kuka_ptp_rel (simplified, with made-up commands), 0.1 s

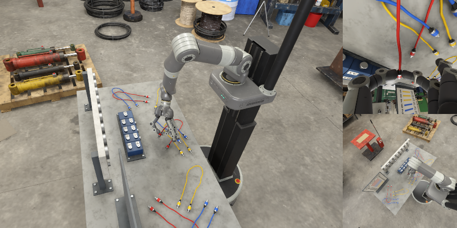R joints -13 62 -31 129 92 71 93, 475 9 927, 29 46 -84, -71 69 14, 8, tips 0 -17 158, 30 99 175, 0 14 161, -30 98 175. Torso joints 971. Base. Camera 835 868 1989, -32 -65 -69, -93 37 8

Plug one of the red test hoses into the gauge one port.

PTP_REL {A1 0.01, A2 -0.98, A3 -0.43, A4 0.70, A5 -0.72, A6 -0.04, A7 0.14}
GRIP(0.0)
